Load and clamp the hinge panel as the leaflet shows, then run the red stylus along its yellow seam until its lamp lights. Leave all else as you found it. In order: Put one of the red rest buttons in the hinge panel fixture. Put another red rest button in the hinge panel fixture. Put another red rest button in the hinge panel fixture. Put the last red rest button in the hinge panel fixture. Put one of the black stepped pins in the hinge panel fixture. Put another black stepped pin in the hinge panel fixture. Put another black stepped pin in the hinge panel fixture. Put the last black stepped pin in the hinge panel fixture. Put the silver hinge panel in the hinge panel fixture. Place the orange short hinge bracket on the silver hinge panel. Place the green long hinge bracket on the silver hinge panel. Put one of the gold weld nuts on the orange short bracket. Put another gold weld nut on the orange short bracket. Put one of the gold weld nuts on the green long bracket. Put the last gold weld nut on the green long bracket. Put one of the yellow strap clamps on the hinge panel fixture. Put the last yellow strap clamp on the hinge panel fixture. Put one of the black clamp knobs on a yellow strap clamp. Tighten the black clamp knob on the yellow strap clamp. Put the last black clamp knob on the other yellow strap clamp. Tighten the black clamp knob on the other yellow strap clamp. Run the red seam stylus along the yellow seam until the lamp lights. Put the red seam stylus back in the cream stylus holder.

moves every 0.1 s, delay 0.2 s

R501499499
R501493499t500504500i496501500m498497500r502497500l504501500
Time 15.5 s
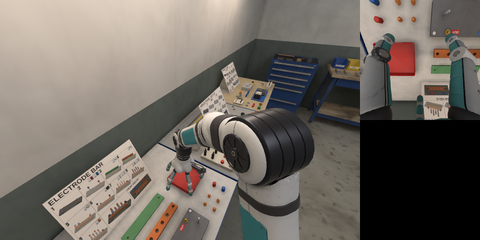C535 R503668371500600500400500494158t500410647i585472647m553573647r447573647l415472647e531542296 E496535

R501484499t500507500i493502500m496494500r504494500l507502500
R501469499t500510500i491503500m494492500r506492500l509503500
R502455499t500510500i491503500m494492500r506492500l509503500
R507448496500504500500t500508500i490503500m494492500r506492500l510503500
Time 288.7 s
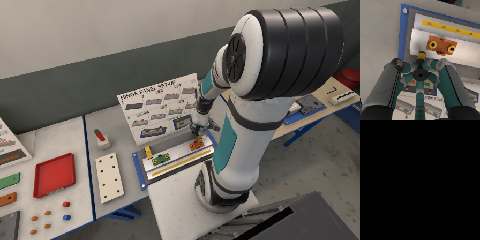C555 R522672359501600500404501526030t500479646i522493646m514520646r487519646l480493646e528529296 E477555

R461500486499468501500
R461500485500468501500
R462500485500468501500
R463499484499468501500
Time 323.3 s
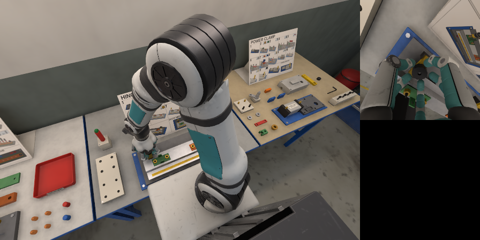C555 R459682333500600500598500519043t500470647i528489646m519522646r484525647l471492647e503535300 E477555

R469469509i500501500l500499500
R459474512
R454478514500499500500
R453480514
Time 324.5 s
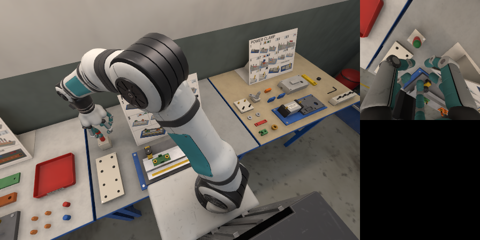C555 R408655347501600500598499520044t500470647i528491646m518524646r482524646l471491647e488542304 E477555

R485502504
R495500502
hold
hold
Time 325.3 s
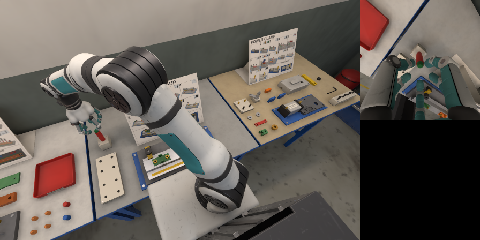C555 R396656351500600500598500520044t500470647i528491646m518524646r482524646l471491647e479550308 E477555

R502529500497500499500
R502535499
R503535497
R503535496
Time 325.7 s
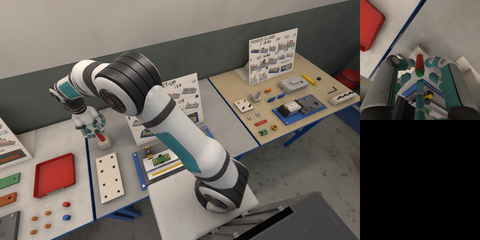C555 R397667351502600495598499520044t500470647i528491646m518524646r482524646l471491647e475554311 E477555

R502532497t500502500i499501500m499499500r501499500l502500500
R502524498t500505500i496502500m497496500r503496500l505501500
R501514499t500505500
R501506499t500505500i496501500m497496500r503496500l505502500
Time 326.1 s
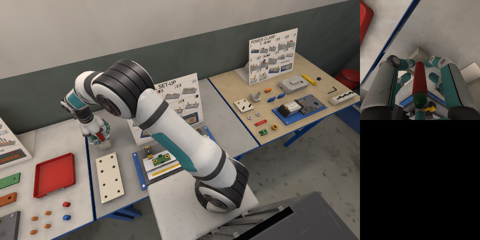C555 R397682350502600495598499520043t500471647i528491646m517524646r483524647l472491647e471560313 E477555

R501501500t500505500i495501500m497496500r503496500l505502500
Rt500505500m497496500r503496500l505502500
Rt500505500i495501500m497496500r503496500l505502500
Rt500505500i495502500m497496500r503496500l505502500
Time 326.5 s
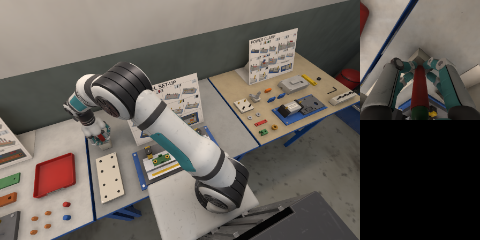C555 R397685350502600495598499520030t500477647i523493647m514519647r486519647l478493647e469562314 E477555

Rt500500499i495502500m497496500r503496500l505502500
Rt500499499i495502500m497496500r503496500l505502500
Ri500500499m499499499r503495499l501500499
Rt500505498i493502496m496494496r504495496l508502496
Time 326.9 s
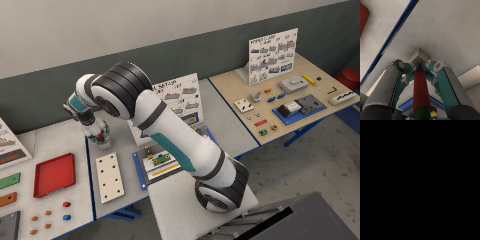C555 R397684350501600495598500520022t500480647i519494647m511515647r490515647l482495648e469562314 E477555

Rt500515492i479507487m488483487r512484487l521507486
R501497499t500523487i469511478m482475478r518476478l531511477
R501489499t500522487i469511478m482476479l531510477
R502478500i469510478m482476479r517476479
R502462500t500521487i468510477m482475478r517475478l531508477
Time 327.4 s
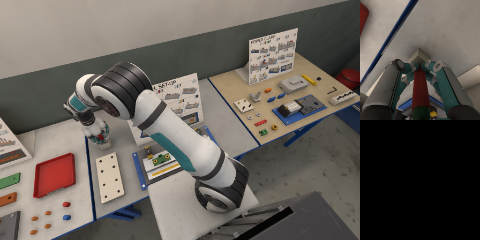C555 R397684350502600495598499520017t500481646i517494646m509513646r492512645l484495646e470562313 E477555

R504451499t500523485i467510475m481473476r518474476l533508475
R512453499t500524484i466511473m480472474r519473475l534509473
R524464499
R539478499500500500500
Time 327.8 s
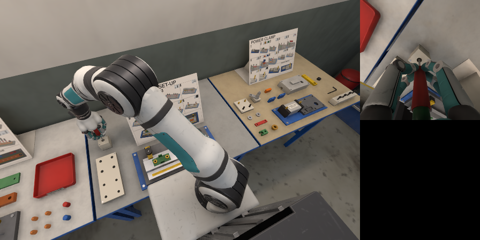C555 R398670350501600495598500520016t500482646i517495646m509513645r492512645l484496646e475555311 E477555

R551488499
R557494498501500500500
R557495498
R557496498501500500500
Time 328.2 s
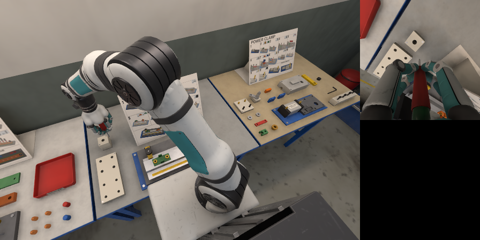C555 R412660350501600495598500520016t500482646i517495646m509513645r492512645l484496646e487544307 E477555

R557496498501500500500
R557496498501500500500
R556495498501500500500
R557495498501500500500
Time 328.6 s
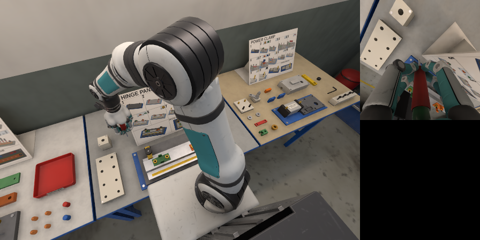C555 R436659349500600497598501520016t500482646i517495646m509513645r492512645l484496646e502535302 E477555

R557496498
R556496498501500499500
R553496498502500499500
R542497499
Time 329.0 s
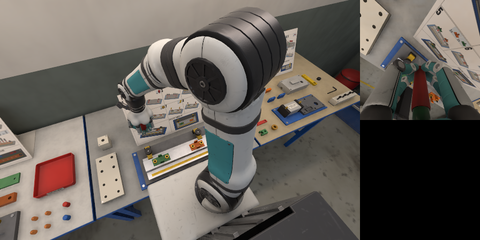C555 R460657349499600498598501520016t500482646i517495646m509513645r492512645l484496646e517530294 E477555

R529498499
R514498500m481473475r518474476l534508473
hold
R501499500500500500500
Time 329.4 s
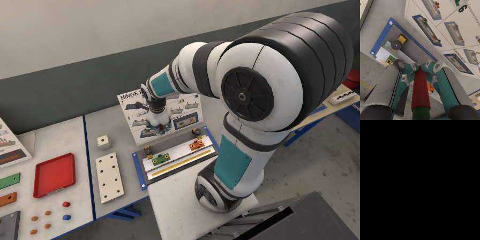C555 R478656348499600500598501520016t500482646i517495646m509513645r492512645l484496646e525528286 E477555

hold
hold
hold
B495504500
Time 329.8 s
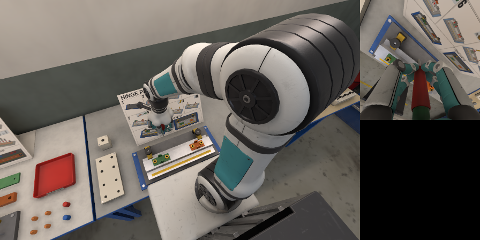C555 R479656348499600500598501520016t500482646i517495646m509513645r492512645l484496646e526528286 E477555

B487510500
B478518500
B470524500
B464529500
